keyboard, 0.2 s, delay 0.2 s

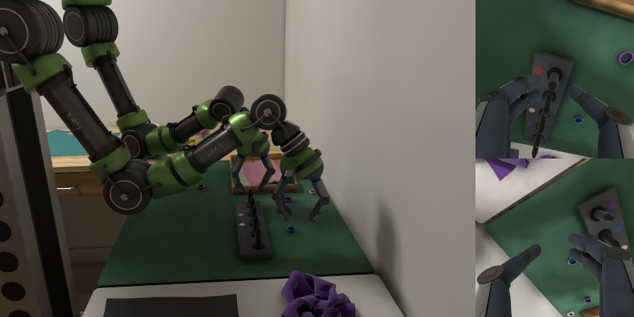R 126 407 793, 0 100 0, -94 0 35, 36, tips 0 -27 145, 12 26 146, -12 26 146. L 28 432 1009, -4 100 -8, 98 6 19, 35, tips 0 27 145, 12 -25 147, -12 -26 146. Base. Camera 509, -1 33 94, 100 2 0

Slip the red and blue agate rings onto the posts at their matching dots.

R> f2 w7 L> a15 r3 w17
